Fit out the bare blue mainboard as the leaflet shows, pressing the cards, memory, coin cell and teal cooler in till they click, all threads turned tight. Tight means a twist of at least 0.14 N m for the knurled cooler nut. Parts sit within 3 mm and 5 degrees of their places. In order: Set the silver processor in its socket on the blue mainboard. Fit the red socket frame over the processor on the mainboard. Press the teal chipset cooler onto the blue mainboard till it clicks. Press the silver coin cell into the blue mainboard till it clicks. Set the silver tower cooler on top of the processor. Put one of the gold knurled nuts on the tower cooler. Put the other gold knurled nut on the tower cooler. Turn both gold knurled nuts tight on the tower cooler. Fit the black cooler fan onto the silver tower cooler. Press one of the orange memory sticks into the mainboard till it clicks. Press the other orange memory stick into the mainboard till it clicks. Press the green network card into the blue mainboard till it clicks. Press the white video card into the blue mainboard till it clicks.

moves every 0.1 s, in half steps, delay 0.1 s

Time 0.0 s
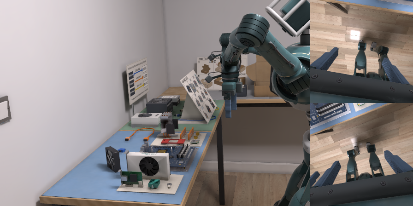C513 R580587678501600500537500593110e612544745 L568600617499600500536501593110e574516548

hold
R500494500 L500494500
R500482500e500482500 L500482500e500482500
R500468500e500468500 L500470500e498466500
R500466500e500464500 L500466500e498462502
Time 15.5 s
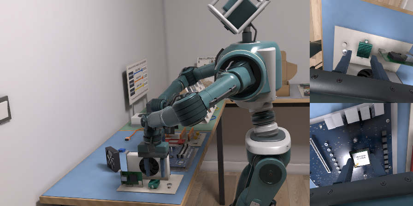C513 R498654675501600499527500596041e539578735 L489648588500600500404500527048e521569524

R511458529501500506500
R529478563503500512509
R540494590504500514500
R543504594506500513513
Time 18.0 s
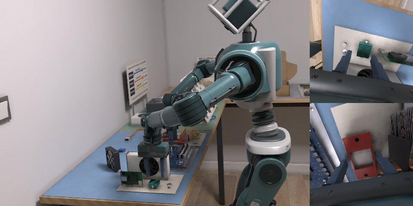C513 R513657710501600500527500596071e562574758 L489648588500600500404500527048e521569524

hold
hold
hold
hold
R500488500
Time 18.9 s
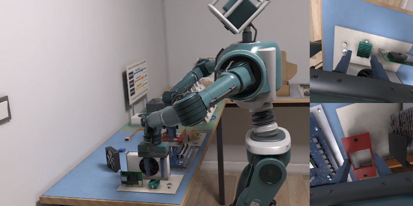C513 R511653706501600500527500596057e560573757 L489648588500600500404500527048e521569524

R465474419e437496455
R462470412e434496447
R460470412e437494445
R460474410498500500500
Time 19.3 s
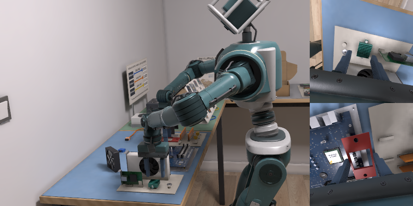C513 R504647688501600500527499596057e546572746 L489648588500600500404500527048e521569524

R462480416
R475500440
R486518467
R495520489
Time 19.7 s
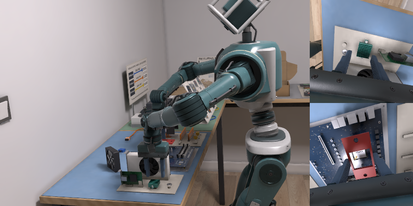C513 R498646675501600500527500596057e538573736 L489648588500600500404500527048e521569524

hold
hold
hold
R500502500
R500508500
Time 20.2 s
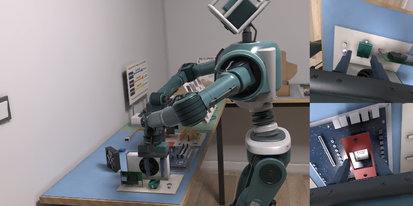C513 R498648675501600500527500596057e538574735 L489648588500600500404500527048e521569524

R502512500500500502500
R502512500
R500510502
R500510502
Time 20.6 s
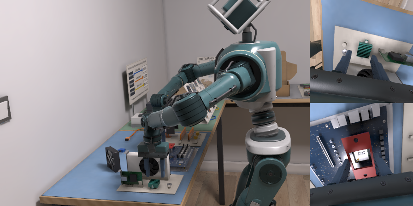C513 R498650675500600500527500596057e538575735 L489648588500600500404500527048e521569524

R500510500
R500510500
R500510500
R500512500
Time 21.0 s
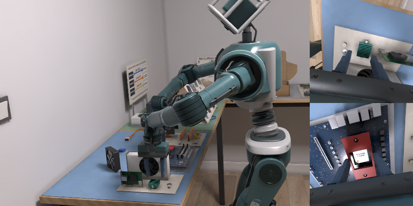C513 R498652675500600500527500596057e538576735 L489648588500600500404500527048e521569524

R500512500
R500510500
R500510500
R500510500
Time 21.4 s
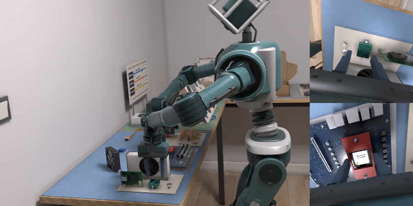C513 R498654675500600500527500596057e538577734 L489648588500600500404500527048e521569524

R500510500
R500510500
R500508500
hold
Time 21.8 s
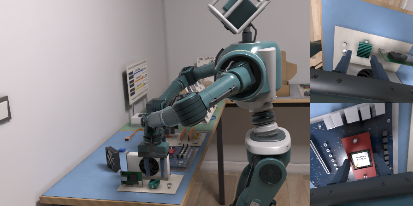C513 R498656675500600500527500596057e538578734 L489648588500600500404500527048e521569524

R500500500
R500500500500500500500
hold
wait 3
R500500500500500500510
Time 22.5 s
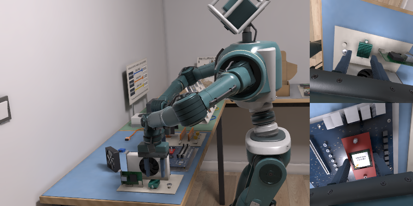C513 R498656675500600500527500596057e538578734 L489648588500600500404500527048e521569524

R500500500500500500508
hold
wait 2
R500490500 L494502497
R500476502 L487506493
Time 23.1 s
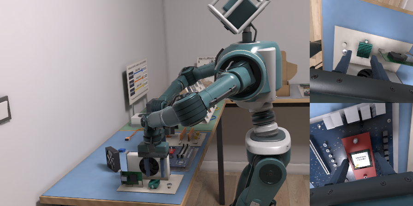C513 R498656675500600500527500596065e538578734 L489648588500600500404500527048e521569524

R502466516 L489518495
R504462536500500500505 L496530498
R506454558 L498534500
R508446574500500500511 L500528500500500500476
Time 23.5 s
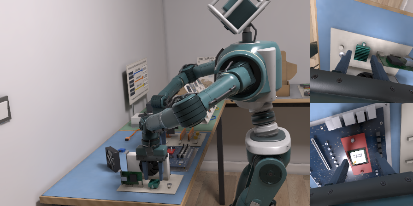C513 R499649680500600500527500596069e541573740 L488653587500600500404500527048e520571525

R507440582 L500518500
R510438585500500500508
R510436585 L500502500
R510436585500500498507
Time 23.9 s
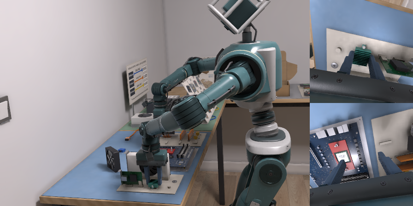C513 R500638695500600500527500596084e549567750 L488656587500600500404500527035e520572526

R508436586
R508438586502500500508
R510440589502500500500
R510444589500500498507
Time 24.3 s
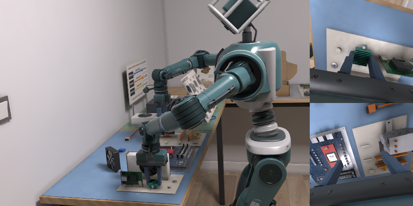C513 R502624713500600500527500596100e560560759 L488656587500600500404500527035e520572526

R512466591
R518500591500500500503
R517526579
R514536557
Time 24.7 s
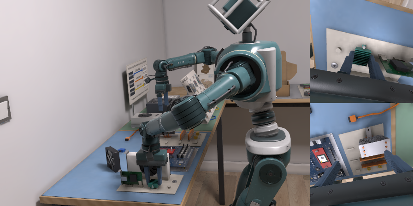C513 R505618734500600499527501596110e574559766 L488656587500600500404500527035e520572526

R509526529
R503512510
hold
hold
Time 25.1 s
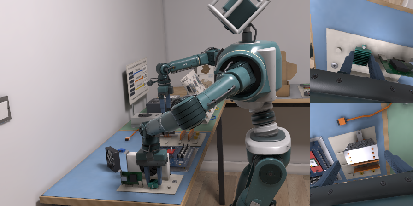C513 R507623740500600499527500596110e576560767 L488656587500600500404500527035e520572526

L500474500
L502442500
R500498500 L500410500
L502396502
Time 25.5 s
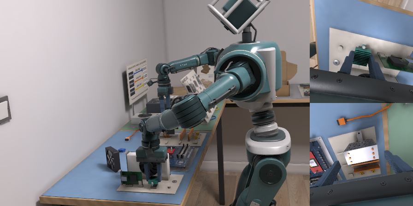C513 R507623740500600500527500596110e576560767 L488648587500600500404500527035e522568523

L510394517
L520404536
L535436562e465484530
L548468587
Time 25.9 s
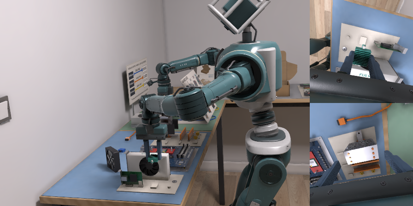C513 R507623740500600500527500596110e576560767 L491627592500600500404500527035e519564525

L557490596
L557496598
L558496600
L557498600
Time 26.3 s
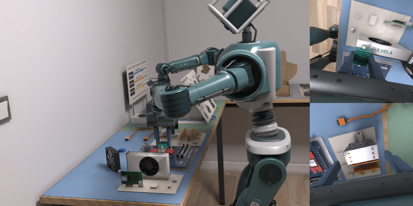C513 R507623740500600500527500596110e576560766 L502625612500600500404500527035e506566540

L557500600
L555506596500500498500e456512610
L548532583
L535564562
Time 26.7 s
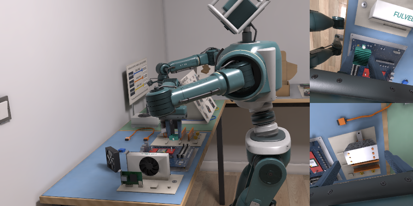C513 R507623740500600500527500596110e576560766 L513625633500600499404500527035e497570563

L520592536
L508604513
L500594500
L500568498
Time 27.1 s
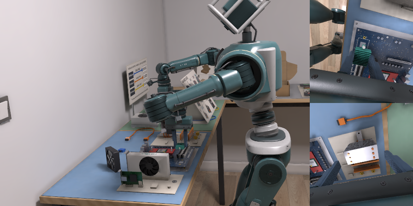C513 R507623740500600500527500596110e576560766 L517645640501600499404501527035e498581568

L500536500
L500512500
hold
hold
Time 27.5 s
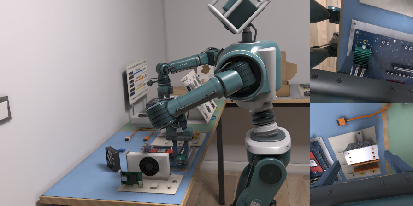C513 R507623740500600500527500596110e576560767 L517651640500600500404500527035e499583568

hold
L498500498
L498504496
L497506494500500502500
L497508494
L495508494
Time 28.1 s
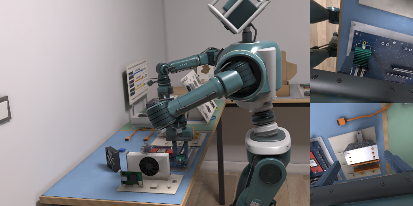C513 R507623740500600500527500596110e576560767 L517652639499600500404500527035e499584567

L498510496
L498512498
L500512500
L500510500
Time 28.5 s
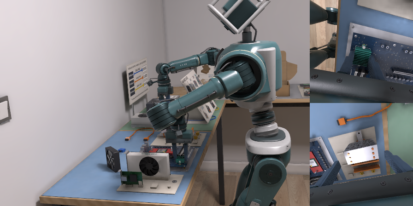C513 R507623740500600500527500596110e576560767 L516654638499600500404500527035e500584567

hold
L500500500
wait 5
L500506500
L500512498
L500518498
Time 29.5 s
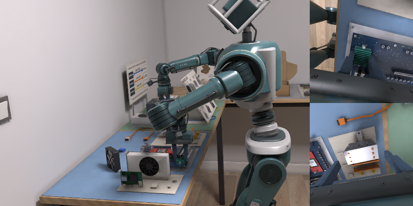C513 R507622740500600500527500596110e576559766 L516655638499600500404499527035e500585567

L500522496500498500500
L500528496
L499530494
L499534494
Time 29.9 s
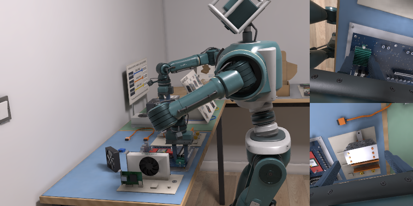C513 R507622740500600500527500596110e576559766 L516655638499600500404499527035e500585567

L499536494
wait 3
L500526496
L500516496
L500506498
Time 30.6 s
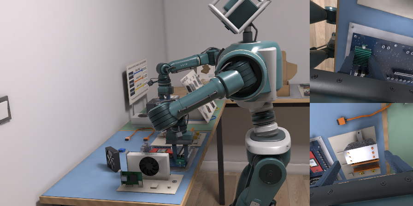C513 R507623740500600500527500596110e576560767 L516655638499600500404499527035e500585566

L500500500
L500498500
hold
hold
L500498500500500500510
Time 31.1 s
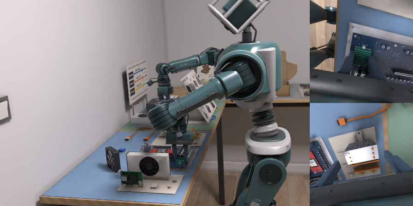C513 R507622740500600500527500596110e576560767 L516655638499600500404499527035e500585567

L500498500500500500508
hold
hold
L500498500
L500484500
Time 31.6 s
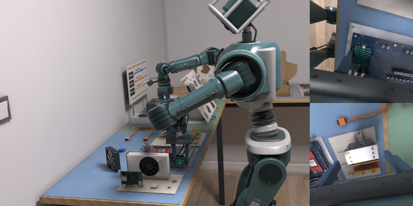C513 R507622740500600500527500596110e576560767 L516655638499600500404499527043e500585567

L502468496
L510470481
L520482460
L523490433
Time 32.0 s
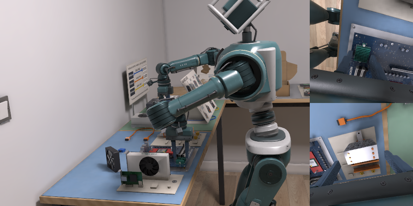C513 R507623740500600500527500596110e576560767 L517650637499600500404499527043e500582565

L517494414
L503498403
L493504402500500500497
L487506401
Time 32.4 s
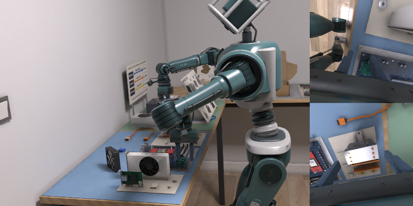C513 R507623740500600499527500596110e576560767 L520648618499600501404499527042e508578542

L485506401
L483506403
L477508406
L461512422
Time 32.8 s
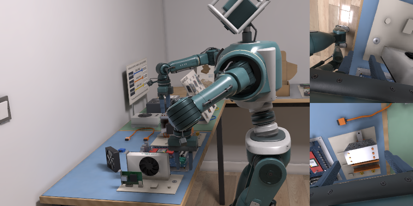C513 R507623740500600499527500596110e576560767 L517650597499600501404499527040e522571523

L445514444498500500496e527474473
L441514476
L452510499
L473506507500500500500
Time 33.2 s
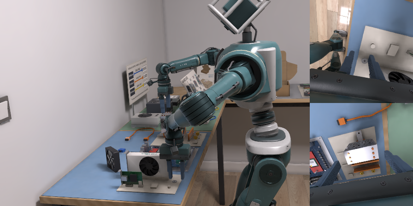C513 R507623740500600500527500596110e576560767 L508652587499600500404499527036e526568520

hold
L498500502
hold
hold
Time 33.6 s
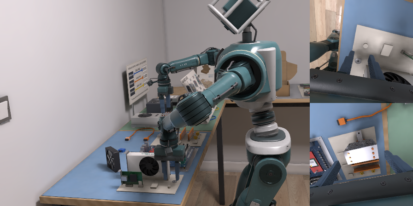C513 R507623740500600500527500596110e576560767 L504653588499600500404499527036e524568522

hold
L502500498500480500500
L502500498500460498500
L502500498500446498500
L502500498500438500500
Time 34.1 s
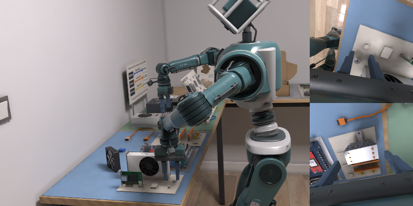C513 R507623740500600500527500596110e576560767 L504653588500600500400500509036e524569521

L502500496500434500500
L502500496500434500500
L502500498500434498500
L502500498500436498500
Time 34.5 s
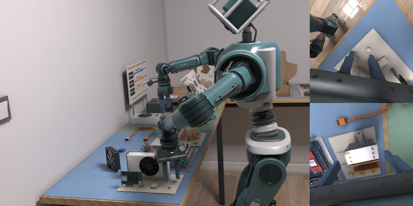C513 R507623740500600500527500596110e576560767 L505653587500600500407500462036e526569520

L502500498500444500500
L502500498500456500500
L502500500500474500500
hold
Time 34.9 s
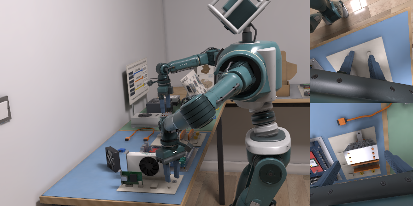C513 R507623740500600500527500596110e576560767 L505653587500600500426500433036e526570520

L500500500
hold
L500500502
L504502516e485500512
L508506531
